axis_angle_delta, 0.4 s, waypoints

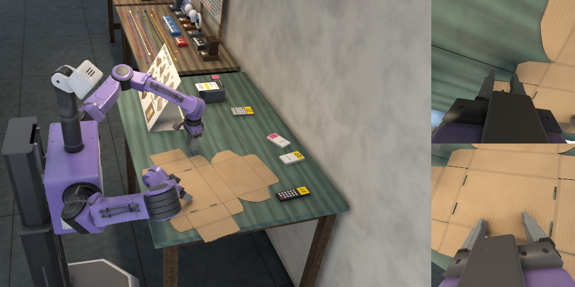R 425 9 21, 53 39 -76, 59 -81 0, 80. L 521 287 44, -1 2 -100, 24 -97 -3, 36. Base. Camera 177 -1279 1229, 23 78 -59, 97 -23 7

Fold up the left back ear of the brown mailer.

right position: 0.0 0.1 -0.8; rotation: -0.56 0.81 -0.17 1.0; gripper: 8.0
left position: -0.2 0.7 -3.3; rotation: 0.33 -0.09 0.94 1.3
base: 0.0 0.0 0.0
